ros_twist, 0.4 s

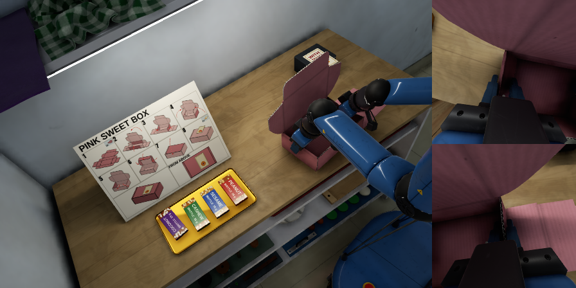R 481 -104 21, 57 -3 -82, -6 -100 -1, 15. L 474 109 57, 33 0 -94, -4 -100 -1, 28. Base. Camera 83 611 927, 55 -30 -78, -66 -72 -19

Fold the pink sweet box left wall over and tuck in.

right_twist: {linear: {x: 0.009, y: 0.004, z: 0.016}, angular: {x: 0.01, y: 0.02, z: 0.00}}
right_gripper: {position: 0.023}
left_twist: {linear: {x: 0.004, y: 0.004, z: 0.011}, angular: {x: 0.03, y: -0.04, z: 0.00}}
left_gripper: {position: 0.019}
cmd_vel: {linear: {x: -0.001, y: -0.001}, angular: {z: -0.004}}
